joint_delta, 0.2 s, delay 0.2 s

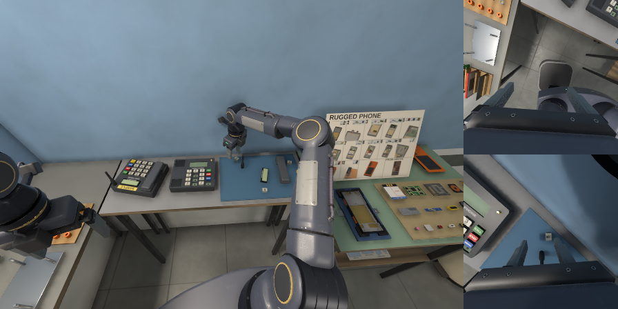R joints 22 57 38 63 -53 72 -11, 624 -259 70, 6 3 -100, 51 -86 0, 55. L joints -31 -10 -13 112 -21 85 21, 300 231 290, 0 0 -100, 0 -100 0, 110. Torso joints 537. Base. Camera 48 -29 702, 65 -25 -72, -35 -93 0

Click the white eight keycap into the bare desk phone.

R509514489503496476506500 B500500500
